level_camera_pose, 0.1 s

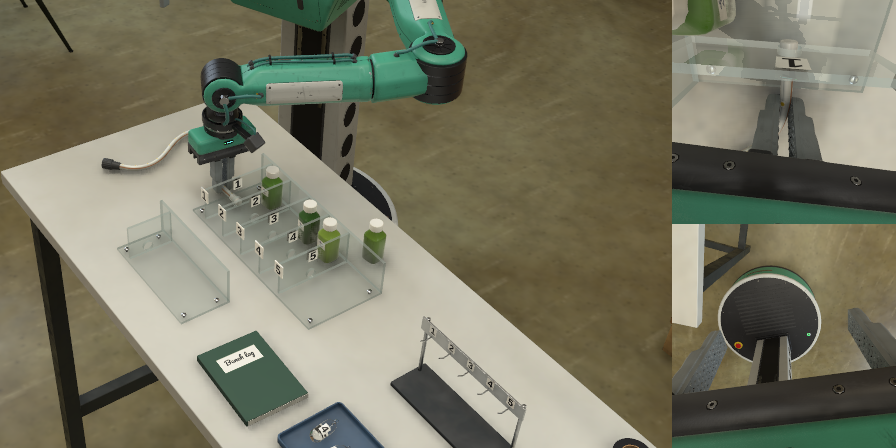R -321 986 1853, 0 100 0, -88 0 47, 110. L -127 1159 1477, -1 100 0, -85 -1 -52, 9. Base. Camera 1183, 4 64 77, 100 -7 0
R420747713500600500412500547110 L468790619499600500415499448009 B500500500

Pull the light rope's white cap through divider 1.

L469790618499600500415499447000
